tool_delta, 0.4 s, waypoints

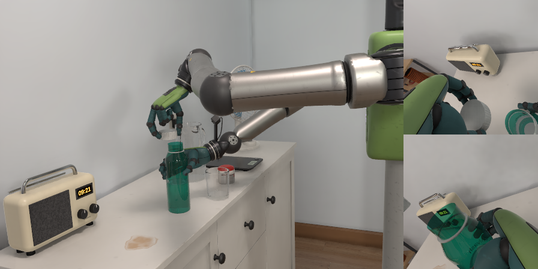R -102 369 1325, -44 34 -83, -88 1 47, 64, tips 15 5 124, 21 87 126, 4 82 126, -12 86 122, -28 104 102. L -113 241 1273, 1 100 1, 95 -1 32, 43, tips 16 -13 124, 24 -71 125, 6 -72 125, -10 -43 56, -22 -42 51. Camera 499, -1 19 98, 100 5 0

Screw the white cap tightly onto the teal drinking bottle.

R498500501500500500499t500500500i500496500m500500500r500498499l500499500 L548535511500499484485t503459488i498521494m499519493r500500500l500500500
